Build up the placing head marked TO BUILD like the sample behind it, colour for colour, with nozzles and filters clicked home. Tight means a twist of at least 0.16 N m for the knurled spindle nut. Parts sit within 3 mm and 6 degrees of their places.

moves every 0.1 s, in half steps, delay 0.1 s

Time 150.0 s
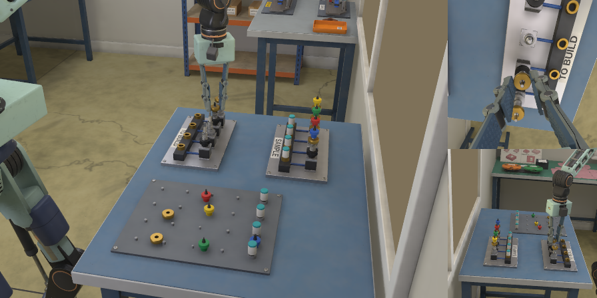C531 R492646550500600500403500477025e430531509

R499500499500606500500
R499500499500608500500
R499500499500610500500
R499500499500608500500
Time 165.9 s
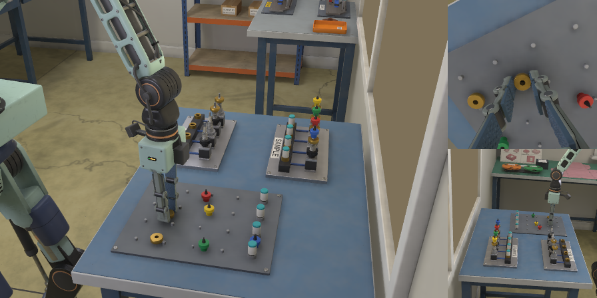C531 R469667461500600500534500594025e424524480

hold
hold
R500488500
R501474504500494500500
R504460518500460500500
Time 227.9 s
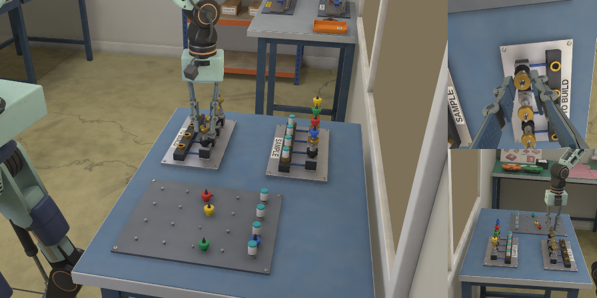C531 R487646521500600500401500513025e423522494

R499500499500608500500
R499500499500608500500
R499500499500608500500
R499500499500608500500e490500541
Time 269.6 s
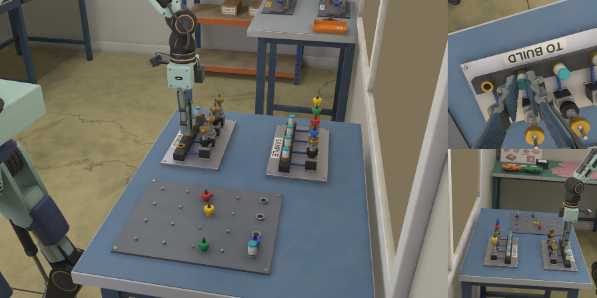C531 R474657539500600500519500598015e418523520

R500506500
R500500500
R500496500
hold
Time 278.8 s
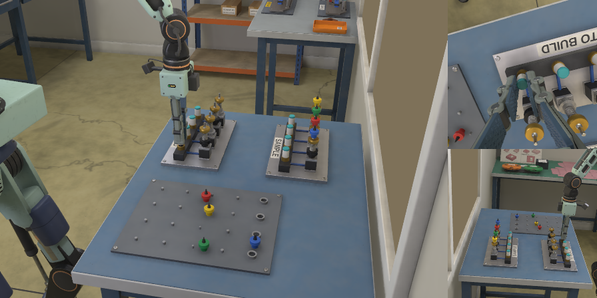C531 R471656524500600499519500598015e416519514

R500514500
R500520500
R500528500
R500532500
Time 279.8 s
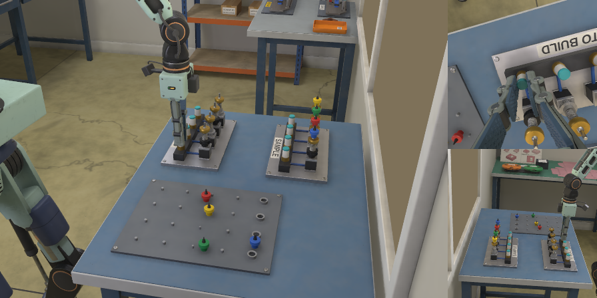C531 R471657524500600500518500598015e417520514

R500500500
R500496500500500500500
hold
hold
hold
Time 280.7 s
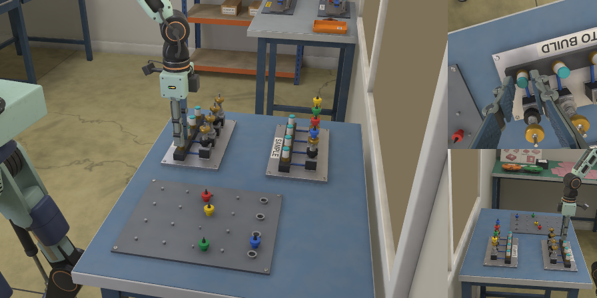C531 R471657524500600500518500598031e416519513

hold
hold
R499482499
R500462494
R508452472500502500500
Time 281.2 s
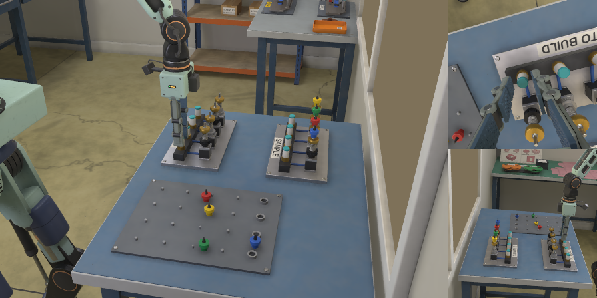C531 R471656524500600500518500598031e415518513

R519454443500504500500
R529466422500504500500
R532482411500504500500
R532496405499504501500
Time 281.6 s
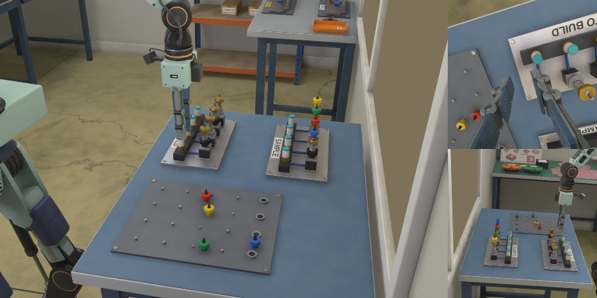C531 R475646513501600500520500598031e412514507

R533504404499504501500
R533510406500504500500
R531514406500504500500
R532516405500504500500
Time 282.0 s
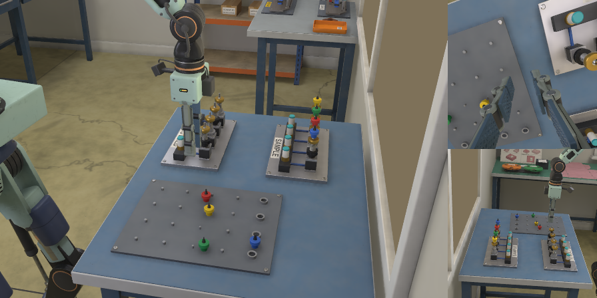C531 R482646492500600500523500597031e417517498

R532520408499504499500
R531528415499504499500
R526532425499504499500
R518532445
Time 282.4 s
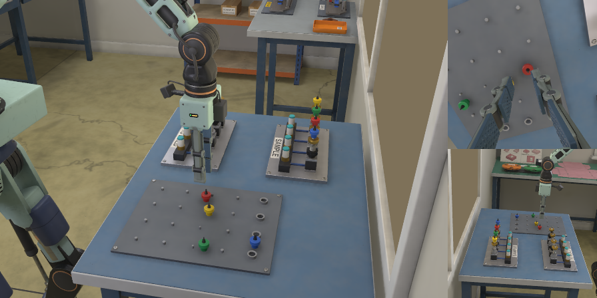C531 R488650474500600500526500597031e425523488

R511526469499504499500
R504516487
hold
R500500500500500500500
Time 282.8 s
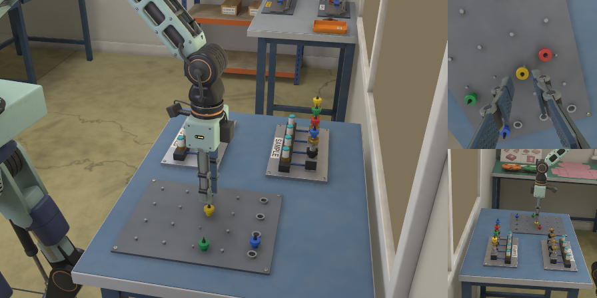C531 R491656464500600500529500596031e429528484

R500500500
hold
R499506501
R500514503
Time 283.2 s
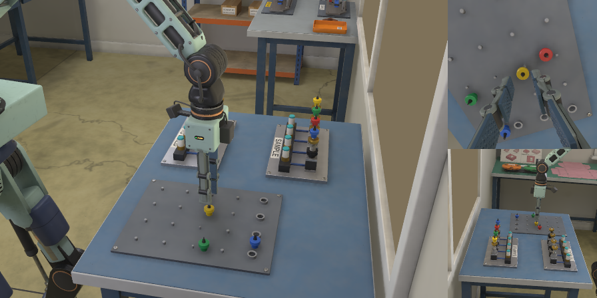C531 R491657464500600500529500596031e429528484

R501522501
R500526500
R499526499
R499526499
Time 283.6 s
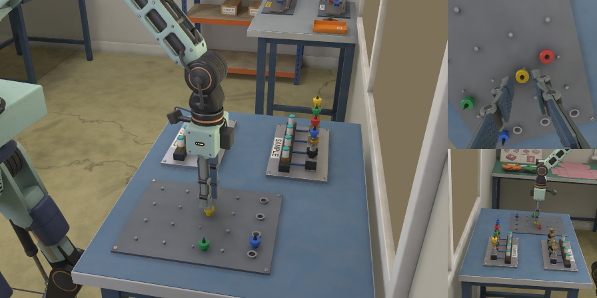C531 R491661464500600500529500596031e431530483

R500520500
R501514501
hold
R500502500
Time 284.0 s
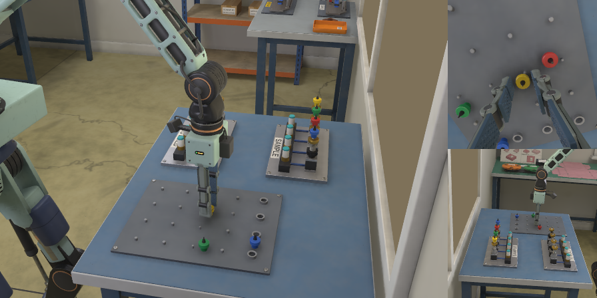C531 R491665464500600500529500596031e433533483

hold
hold
R500500500500500500469
hold
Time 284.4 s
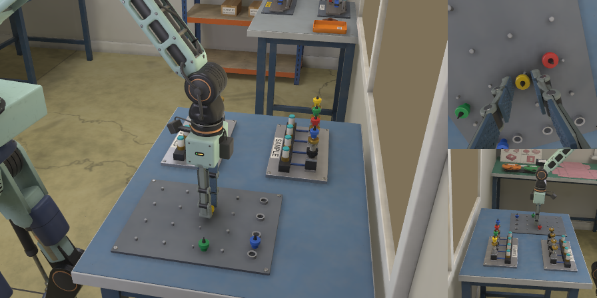C531 R491666464500600500529500596030e433533483

hold
hold
hold
hold
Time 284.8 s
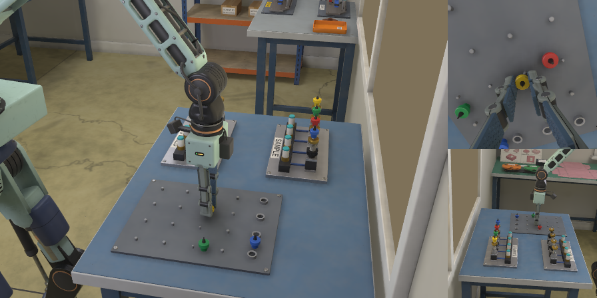C531 R491666464500600500529500596020e433533483

hold
hold
R500480503500498500500
R500458508e483476514
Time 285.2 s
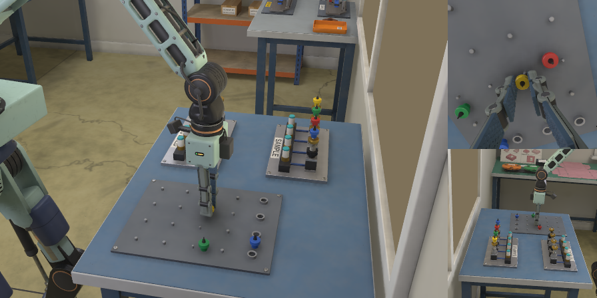C531 R491665464500600500529500596020e433533483

R500440531500498500500
R503434557500498500500
R503440579500498500500
R503448590500496500500
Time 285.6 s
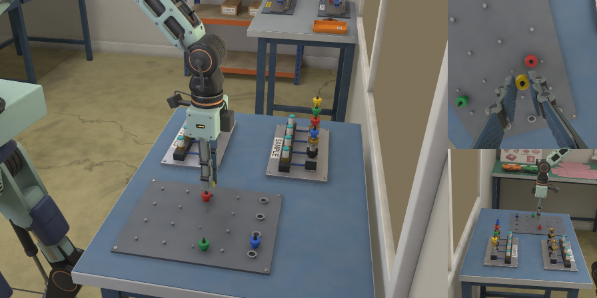C531 R492652473501600500527500596020e427526488

R502458595
R503464599501498501500
R503470602501498501500
R502472603
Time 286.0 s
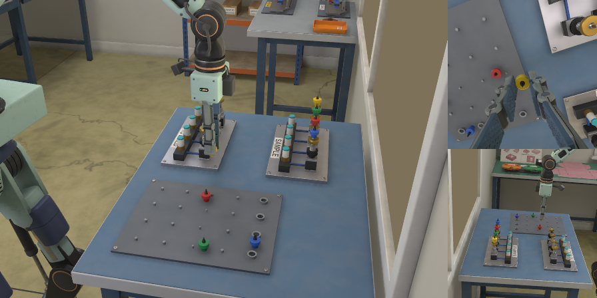C531 R492643494500600500525500597020e422521498

R503474602500498500500
R503478605500496500500
R503482605
R503482605501498499500
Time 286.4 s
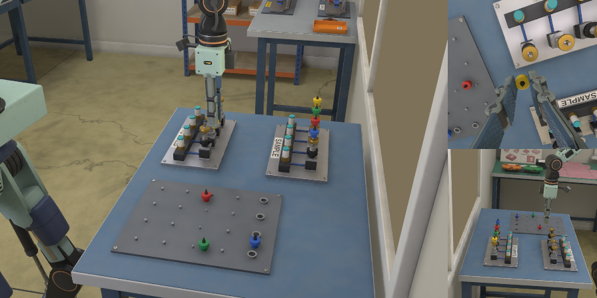C531 R493638517500600499523501597020e420520508

R502484603503496500500
R503488605
R503492605500498500500
R503492605500498500500
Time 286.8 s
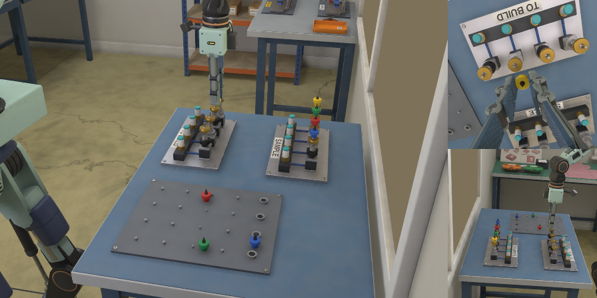C531 R494634540500600500521500598020e419523517

R503496602
R502504592501498499500
R502512569501496499500
R502516544
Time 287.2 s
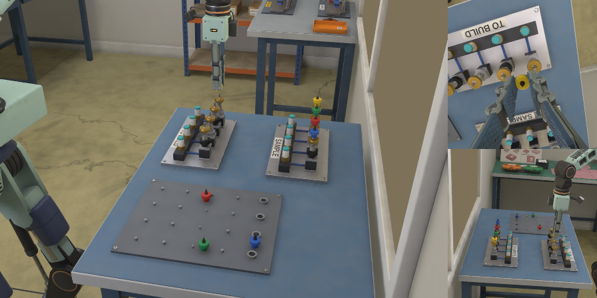C531 R495634561500600500520500598020e421530527

R502512521
hold
hold
hold
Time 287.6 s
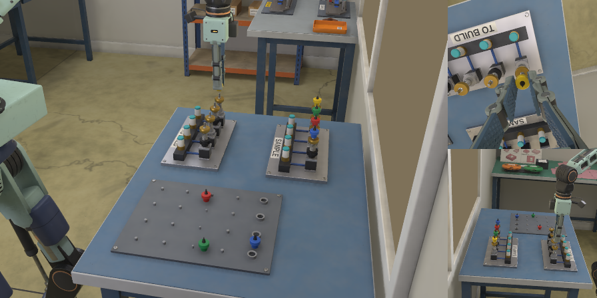C531 R495636565500600500519500598020e422533530

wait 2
R500506500
R501512499
R501514499
R500512500
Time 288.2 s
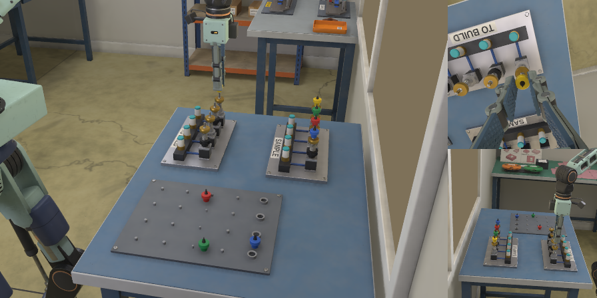C531 R495638565500600500519500598020e422534530

R500514500
R500514500
R500518500
R500522500
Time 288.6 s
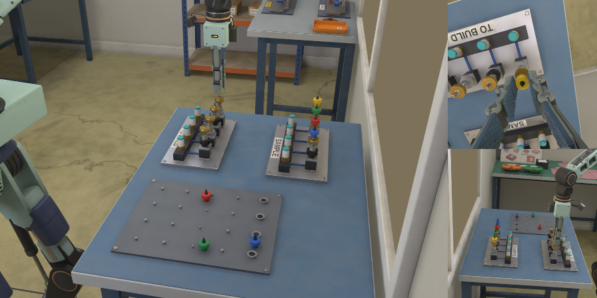C531 R495640565500600500519500598020e423534530

R500526500
R500530500
R500532500
R500528500
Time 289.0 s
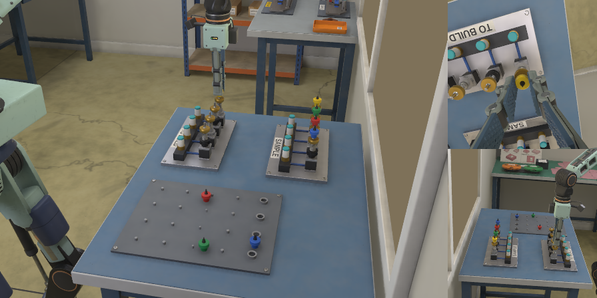C531 R495641565501600500519500598020e423535530

hold
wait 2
R500516500
R500506500
R500500500
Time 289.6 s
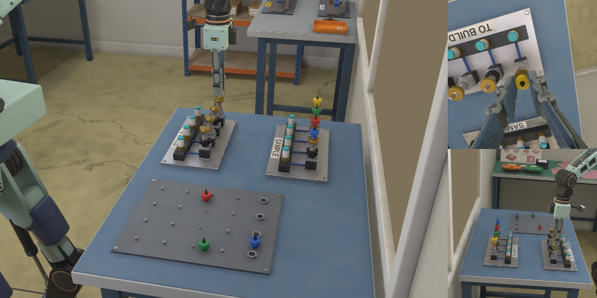C531 R495641565501600500519500598020e423535530

R500496500
hold
hold
hold
R500496500500500500511
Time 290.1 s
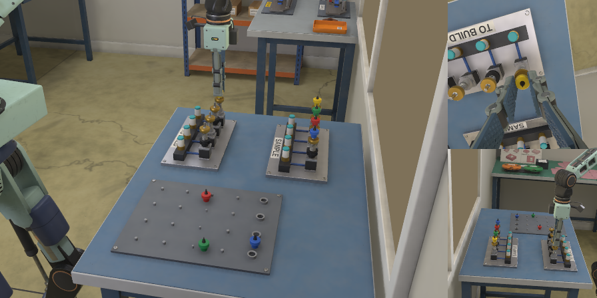C531 R495641565500600500519500598020e423535530

hold
hold
hold
hold
hold
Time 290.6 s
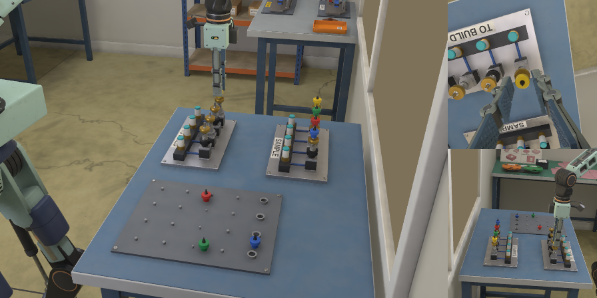C531 R495641565500600500519500598031e423535530

R500478500e492494503
R500458494
R498446465
R498450431
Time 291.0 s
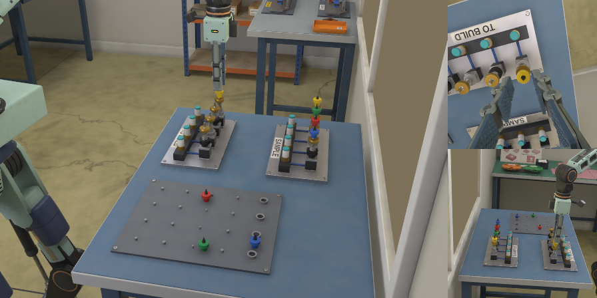C531 R495635564500600500519500598031e421533530

R498468405
R497488395
R497500393
R497506390
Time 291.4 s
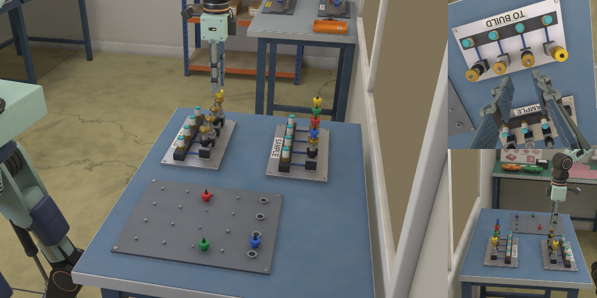C531 R494629543501600500519499598031e418524520

R495510391
R497514393
R497516393
R497518393
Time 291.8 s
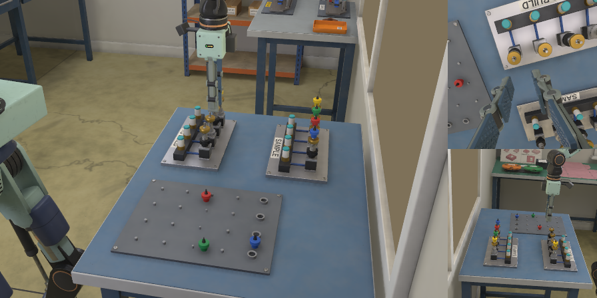C531 R493632519500600501519499598031e417519509

R497520393
R497522393
R497522393
R497524393
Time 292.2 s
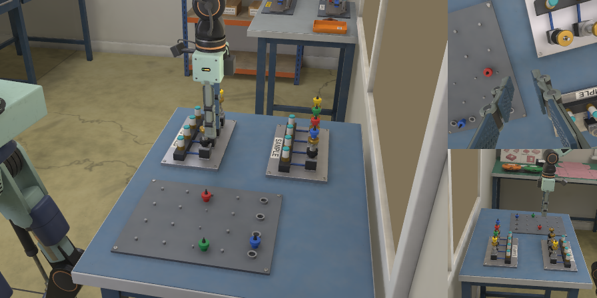C531 R492636495500600501519499598031e418518500

R497526395
R497528395e517514463
R497528393
R497530395
